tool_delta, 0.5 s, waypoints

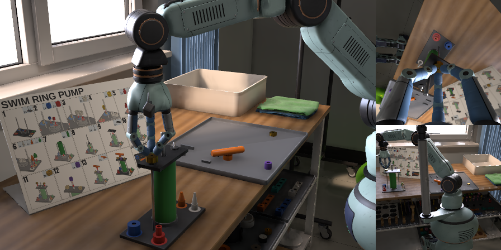R -78 350 877, 1 100 3, -90 0 43, 9, tips 0 -13 146, 11 6 146, -11 6 147. Base. Camera 565, 0 32 95, 100 0 0

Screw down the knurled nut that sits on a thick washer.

R500500500500501373499t500500500i500500500m500500500 B500500500
